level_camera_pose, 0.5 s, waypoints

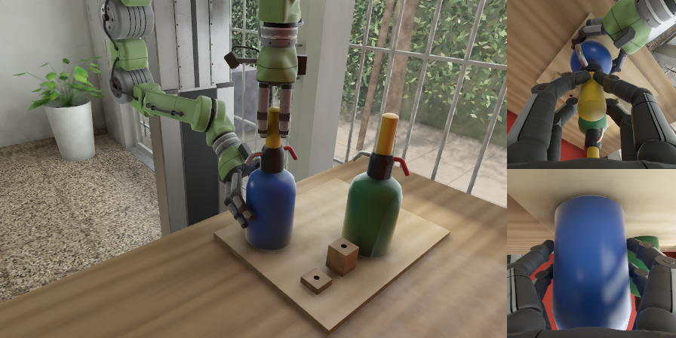R 37 399 626, 53 59 -60, 75 0 66, 90, tips 19 -54 147, 18 51 147, -18 53 147, -18 -56 147. L 43 224 618, 0 100 0, 13 0 99, 2, tips 19 9 145, 18 -9 145, -18 -7 144, -18 8 144. Base. Camera 478, 1 44 90, 100 -2 0
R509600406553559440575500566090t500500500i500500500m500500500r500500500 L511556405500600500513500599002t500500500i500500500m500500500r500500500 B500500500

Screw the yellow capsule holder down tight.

R509600406554559440575500566075t499509500i501478499m501478499r501529499 L511556405500600500594500534000t500493496i500515493m500510495r500490495
